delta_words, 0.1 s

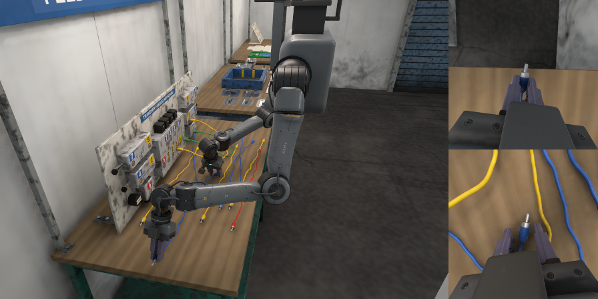R -58 855 1261, 13 93 35, 94 0 -35, 37. L -239 803 696, -14 92 -36, -93 0 36, 14. Base. Camera 871, -1 49 87, 100 2 0

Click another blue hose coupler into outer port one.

R right 0 close 37 L right 0 close 14 B500500500
